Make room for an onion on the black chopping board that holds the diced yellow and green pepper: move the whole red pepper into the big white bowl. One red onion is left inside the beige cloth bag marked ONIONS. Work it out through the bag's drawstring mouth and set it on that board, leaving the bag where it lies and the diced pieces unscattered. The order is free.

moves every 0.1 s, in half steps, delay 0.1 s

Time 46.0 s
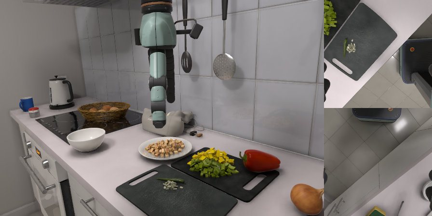C515 R539535246500600500506500600152t500408677i515590678m485590678e472452190 L499526369500600500494500400152t500592677i515409678m485409678e419441332

hold
L506504504t500496500i500504500m500504500
L520510512t500493500i500508500m500508500
L541522527499498498500t500490500i500510500m500510500
L562532542t500489500i500510500m500510500
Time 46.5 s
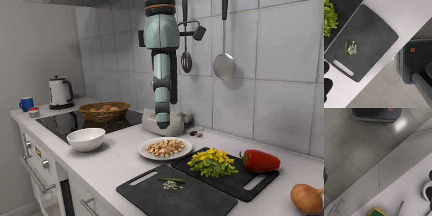C515 R539535246500600500506500600152t500408677i515590678m485590678e472452190 L501527371500600500494500400149t500587677i515416678m485416678e421442333

L576540552501498497500t500491500i500510500m500510500
L584544555501498497500t500493500i500511500m500511500
L587546558500498496500t500494500i500511500m500511500
L587546558500496496500t500494500i500511500m500511500
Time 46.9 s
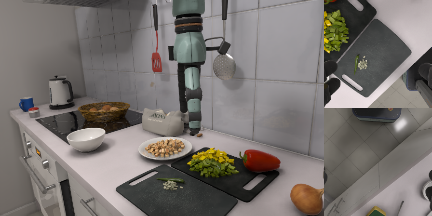C515 R539535246500600500506500600152t500408677i515590678m485590678e472452190 L518536382501600499496499400124t500575677i515429678m485429678e438445341

L588544560t500493500i500511500m500511500
L588544560502498495500t500493500i500511500m500511500
L588546560502498495500t500492500i500504500m500504500
L586546561502498495500t500492500i500504500m500504500
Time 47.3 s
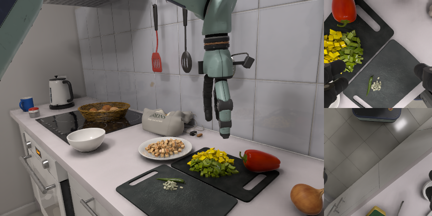C515 R539535246500600500506500600152t500408677i515590678m485590678e472452190 L538547397503600499498499400102t500566677i515442678m485442678e462458351

L587544558502498495500t500491500i500504500m500504500
L586544556502496495500t500502500i500501500m500501500
L579540553t500493500i500509500m500509500
L570536548500498496500t500500499i500502500m500502500
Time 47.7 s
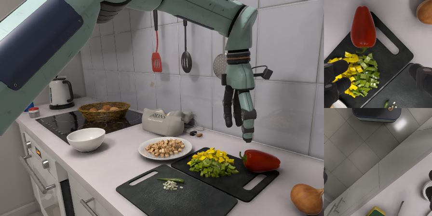C515 R539535246500600500506500600152t500408677i515590678m485590678e472452190 L554555407505600500500500400095t500561677i515444678m485444678e476471357

L561530541t500495500i500501500m500501500
L547522531t500497500i500501500m500501500
L530516521t500497500i500498500m500498500
L514506509
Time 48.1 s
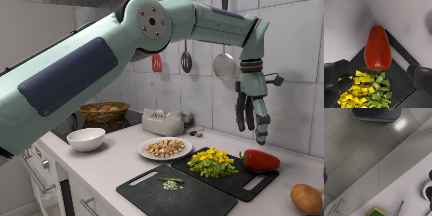C515 R539535246500600500506500600152t500408677i515590678m485590678e472452190 L565561415506600499500499400087t500556677i515447678m485447678e489489362

L503500503501498497500
hold
hold
L506516498500502500500t500498500i500502500m500502500
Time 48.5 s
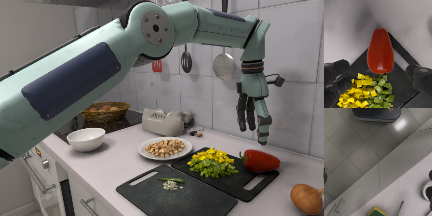C515 R539535246500600500506500600152t500408677i515590678m485590678e472452190 L566561416507600500501500400087t500555677i515446678m485446678e491492362

L509534496i500501500m500501500
L510556494500502500500t500495500i500504500m500504500
L512566493502504499500t500498500i500502500m500502500
L510566494t500497500i500502500m500502500
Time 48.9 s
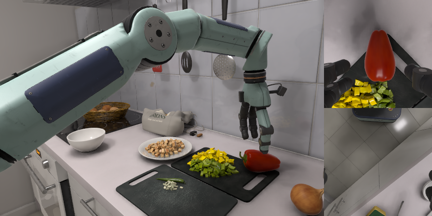C515 R539535246500600500506500600152t500408677i515590678m485590678e472452190 L568570415507600500500500400082t500552677i515448678m485448678e492494363

L507558495t500501500
L504546499
L502534499t500501500
L502518499
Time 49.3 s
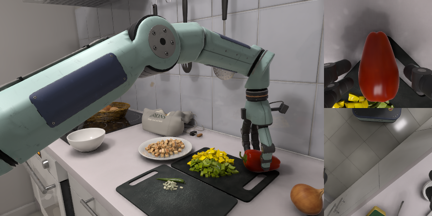C515 R539535246500600500506500600152t500408677i515590678m485590678e472452190 L569582415507600501498501400081t500552677i515449678m485449678e493497363

hold
L500500500
Lt500498500i500502500m500502500
Lt500495500i500505500m500505500
hold
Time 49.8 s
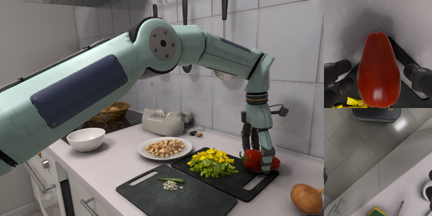C515 R539535246500600500506500600152t500408677i515590678m485590678e472452190 L570583415507600501499501400080t500551677i515450678m485450678e493498364

Lt500495500i500505500m500505500
Lt500495500i500505500m500505500
Lt500495500i500505500m500505500
Lt500495500i500505500m500505500
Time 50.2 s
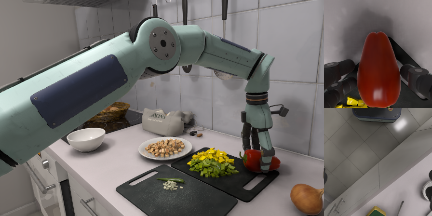C515 R539535246500600500506500600152t500408677i515590678m485590678e472452190 L570583415507600501499501400067t500545677i515455678m485455678e493498364

Lt500495500i500505500m500505500
Lt500495500i500506500m500506500
Lt500495500i500506500m500506500
Lt500500499i500506500m500501500
